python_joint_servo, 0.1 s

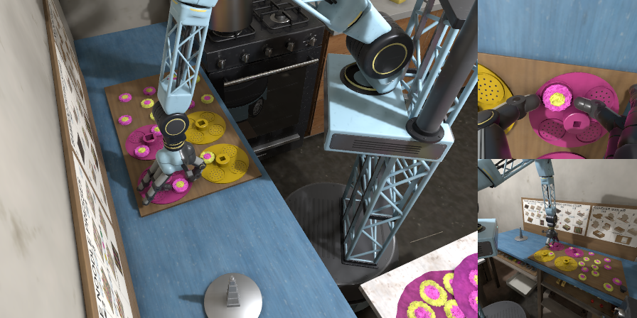R joints -19 48 5 115 -11 15 -3, 597 239 27, 3 3 -100, 80 59 4, 55, tips 0 -40 164, 30 121 160, 0 38 166, -30 119 162. Torso joints 585. Base. Camera 294 915 947, 11 -66 -75, -99 -15 -1
arm.servo_j([-0.340, 0.830, 0.088, 2.011, -0.198, 0.266, -0.049])
arm.gripper.move(0.055)
arm.move_thumb(0.000, -0.040, 0.164)
arm.move_index(0.030, 0.121, 0.160)
arm.move_middle(0.000, 0.038, 0.166)
arm.move_ring(-0.030, 0.119, 0.162)
torso.move(0.585)
base.move(0.000, 0.000, 0.000)

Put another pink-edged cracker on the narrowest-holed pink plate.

arm.servo_j([-0.326, 0.801, 0.097, 2.017, -0.197, 0.289, -0.057])
arm.move_thumb(0.000, -0.041, 0.164)
arm.move_index(0.030, 0.122, 0.159)
arm.move_ring(-0.030, 0.124, 0.158)
